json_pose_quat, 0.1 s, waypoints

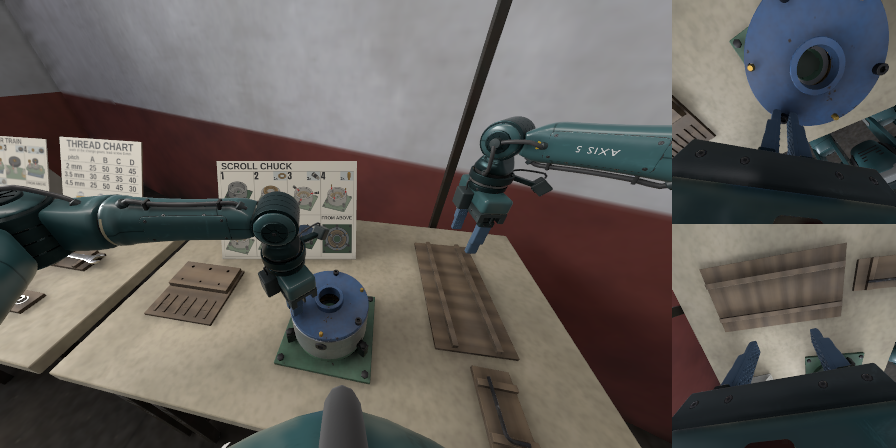R 509 -273 201, 0 0 -100, -100 4 0, 71. L 375 89 127, 0 -1 -100, -79 -62 1, 11. Base. Camera 116 1 522, 80 2 -60, 2 -100 0
{"right": {"position": [0.509, -0.273, 0.201], "rotation": [0.001, -0.694, 0.720, -0.002], "gripper": 0.071}, "left": {"position": [0.375, 0.089, 0.127], "rotation": [0.004, 0.899, -0.439, 0.000], "gripper": 0.011}, "base": [0.000, 0.000, 0.000]}

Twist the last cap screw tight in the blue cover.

{"right": {"position": [0.508, -0.272, 0.200], "rotation": [0.002, -0.693, 0.721, -0.003]}, "left": {"position": [0.376, 0.092, 0.127], "rotation": [0.000, 0.615, -0.788, 0.000], "gripper": 0.000}}
